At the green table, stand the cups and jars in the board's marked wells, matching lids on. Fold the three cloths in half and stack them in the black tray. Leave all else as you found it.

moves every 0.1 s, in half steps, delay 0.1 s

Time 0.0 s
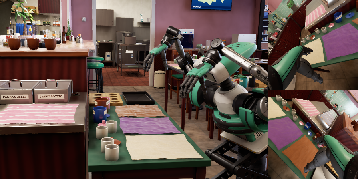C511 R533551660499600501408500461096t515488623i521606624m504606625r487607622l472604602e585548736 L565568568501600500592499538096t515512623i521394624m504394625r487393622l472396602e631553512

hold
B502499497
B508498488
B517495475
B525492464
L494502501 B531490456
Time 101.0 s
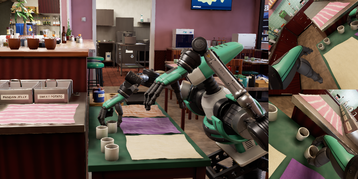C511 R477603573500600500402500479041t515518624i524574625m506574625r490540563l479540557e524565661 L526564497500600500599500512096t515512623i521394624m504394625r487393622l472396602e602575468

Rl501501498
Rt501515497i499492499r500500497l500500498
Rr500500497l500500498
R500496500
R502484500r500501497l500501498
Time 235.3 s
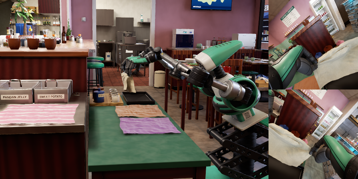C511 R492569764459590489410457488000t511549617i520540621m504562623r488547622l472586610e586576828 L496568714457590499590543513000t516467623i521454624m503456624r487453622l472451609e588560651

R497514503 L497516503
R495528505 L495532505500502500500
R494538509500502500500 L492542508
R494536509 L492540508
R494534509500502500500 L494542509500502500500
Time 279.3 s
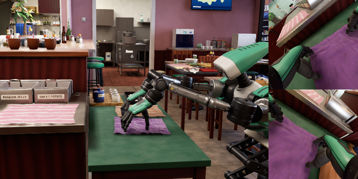C511 R504605618500600491400499495079t515500625i521595627m504594625r488595622l473594607e577578692 L506607572499600509600500505081t515501625i521405625m504405625r487405622l472404606e608579542

R528504496503508503500i500504498 L527502498499508504500
R518504500501506502500i500504498 L518504500
R508504500t500511501i500503499m500497500 L508506502
R500504500t500499500i500507498m500501500 L502504500500500500500
Rt500498500i500504498m500501500 L500502500
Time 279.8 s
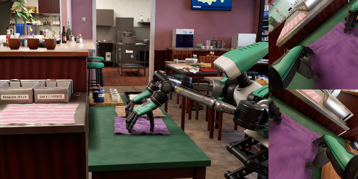C511 R509606617497600492400497500075t515503625i521595627m504593625r488595622l473593608e576578694 L510608572497600508600503501081t515501625i521405625m504405625r487405622l472404606e613581537

Ri500504498
hold
Ri500504498
hold
Rt500503500i500507498m500499500
Rt501514501i500501500m500496500 L502496500
Rt501525500i500495501m500493500
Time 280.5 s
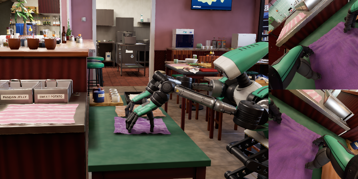C511 R508607617497600492400497500081t515499625i520596627m504595625r488595622l473593608e576578694 L510609571497600508600503501081t515501625i521405625m504405625r487405622l472404606e613581537

Rt501525499i500491501m500493500
Rt500488499i501504498m500504500
Ri501506497m500506500
Ri500506498
Ri500499499
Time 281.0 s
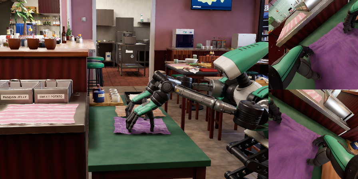C511 R508607617497600492400497500072t516507625i521595626m504593625r488595622l473593608e576578694 L510608572497600508600503501081t515501625i521405625m504405625r487405622l472404606e613581537

R500498500t500494500i500501500m500504500r500503500l499505498 Lt500504500i500497500m500497500r500497500l500498499
R500494500i500502500
R500492500 L500498500i500497500
Rl500502499
hold
